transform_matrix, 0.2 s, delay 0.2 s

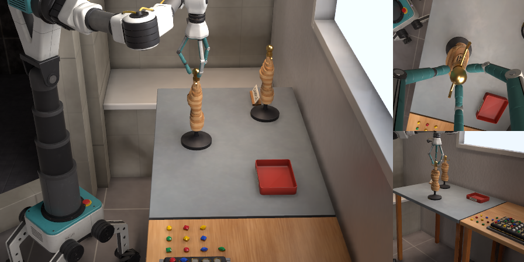R 355 -485 312, 0 1 -100, 53 -85 -1, 34, tips 0 -24 198, 21 10 199, -19 12 199. Base. Camera -1046 -1783 1285, 62 57 -54, 68 -73 0
matrix: 0.849 0.528 -0.001 0.355 0.528 -0.849 0.008 -0.485 0.003 -0.007 -1.000 0.312; gripper: 0.034; thumb: 0.000 -0.024 0.198; index: 0.021 0.010 0.199; middle: -0.019 0.012 0.199
base: 0.000 0.000 0.000

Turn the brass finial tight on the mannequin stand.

matrix: 0.849 0.529 -0.001 0.356 0.529 -0.849 0.008 -0.484 0.004 -0.007 -1.000 0.318; gripper: 0.040; thumb: 0.000 -0.026 0.199; index: 0.023 0.013 0.199; middle: -0.022 0.014 0.199
